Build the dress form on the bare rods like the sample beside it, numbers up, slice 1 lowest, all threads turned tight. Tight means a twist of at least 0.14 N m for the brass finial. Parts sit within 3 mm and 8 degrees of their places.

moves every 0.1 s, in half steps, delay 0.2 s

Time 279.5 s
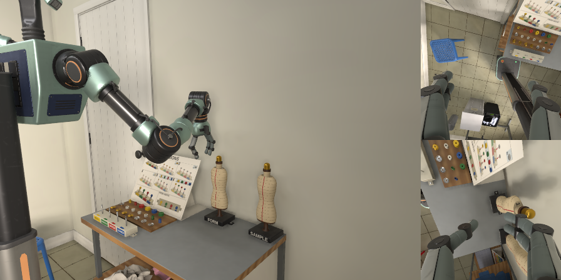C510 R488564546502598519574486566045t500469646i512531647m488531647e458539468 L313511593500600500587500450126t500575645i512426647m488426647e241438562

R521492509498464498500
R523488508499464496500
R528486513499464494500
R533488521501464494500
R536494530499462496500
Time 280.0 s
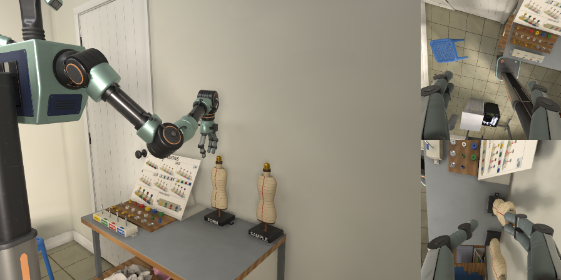C510 R494563549498599515547488587045t500469646i512531647m488531647e460538477 L313511593500600500587500450126t500575645i512426647m488426647e241438562

R535502536495462495500
R531506537493462495500
R521510532491462494500
R513512520489462494500
R508512511489462494500
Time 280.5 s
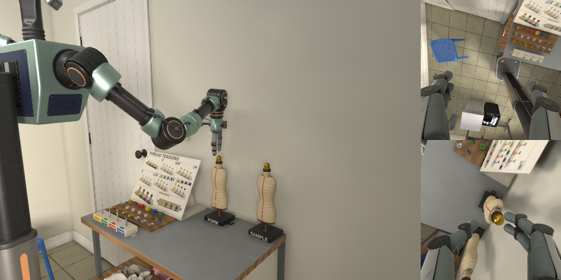C510 R503563557496599511515490598045t500469646i512531647m488531647e460533492 L313512593500600500587500450126t500575645i512426647m488426647e241438562

R506510503491464493500
R502508498493464493500t500502500i500499500m500498500
R500514498495474495500t500506500i500495500m500494500
R500524498498488498500
R500528498i500495500m500495500
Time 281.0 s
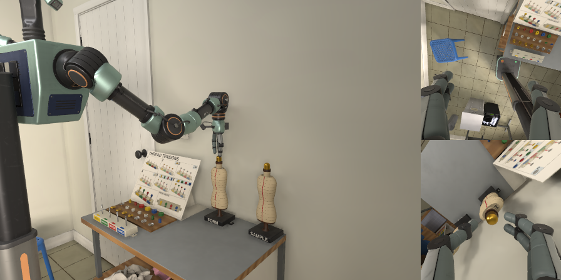C510 R506566561499600501480499598045t500469646i512531647m488530647e458531501 L313511593500600500587500450126t500575645i512426647m488426647e241439562

R498522498500500500500t500504499i500497499m500497499
R498512498t500501500i500498500
hold
Rt500499500
hold
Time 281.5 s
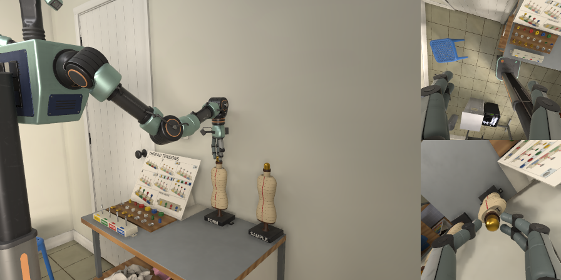C510 R506572561500600500475500597031t500476645i512525646m488524646e457532501 L313511593500600500587500450126t500575645i512426647m488426647e241439562

Rt500501500i500499500
Rt500505500i500495500m500496501
R500498498i500495500
R500498498500502500500t500505500i500495500m500496500
Rt500505500i500495500m500494500
R500498498500504500500t500505500i500495500m500494500
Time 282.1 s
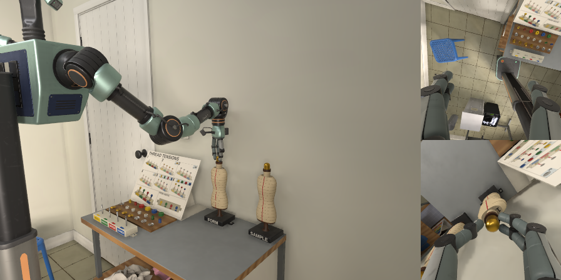C510 R506572561500600500475500597024t500480645i512520647m488520647e456532501 L313512593500600500587500450126t500575645i512426647m488426647e241439562

R498498498500504500500t500505500i500495500m500495500
R498500498500506500500t500506498i500495498m500496498
R498500498500508500500t500515493i500489495m500489495
R498500498500514500500t500523488i500482492m500482492
R498498498500522500500t500524487i500482492m500481492
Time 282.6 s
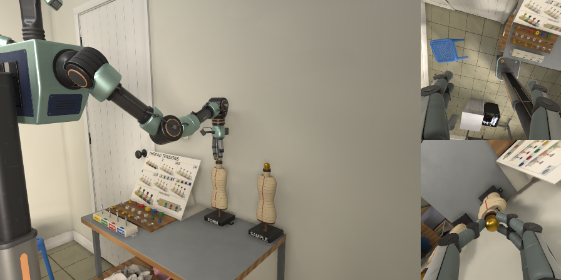C510 R506572561500600500479500598017t500483646i512516647m488517647e457532501 L313512593500600500587500450126t500575645i512426647m488426647e241439562

R498498498500534500500t500524488i500482493m500480492
R500496500500548500500
R500496498500556500500m500479491
R502496498500558500500t500524488i500486494
R503496496500558500500
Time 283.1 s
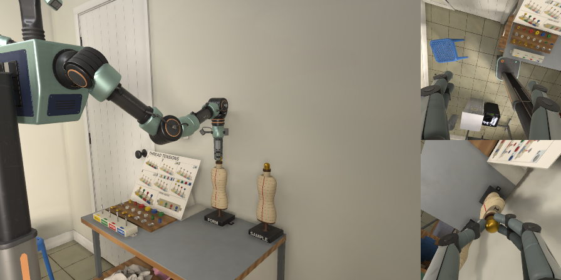C510 R505572561500600500509500600013t500485645i512513645m488517647e456532501 L313512593500600500587500450126t500575645i512426647m488426647e241438562

R500496498500560500500
R502496498500560498500
R502496498500558498500
R505496497500544498500i500492496m500476490
R507496495500524500500
